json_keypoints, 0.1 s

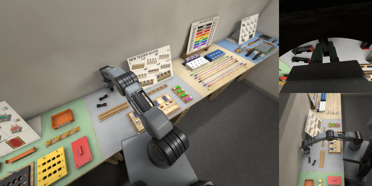R 642 188 49, 1 1 -100, 29 -96 0, 21. Base. Head -19 53. Camera 11 143 746, 57 -20 -80, -32 -95 0
{"arm": {"points": [641.5, 187.0, 168.9, 636.5, 207.4, 49.0, 648.4, 168.2, 48.9]}, "base": [0.0, 0.0, 0.000], "head": [-0.329, 0.921]}

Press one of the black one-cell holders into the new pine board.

{"arm": {"points": [622.5, 161.8, 192.2, 621.1, 172.7, 72.3, 624.8, 152.8, 72.2]}, "base": [0.1, 0.0, 0.000]}
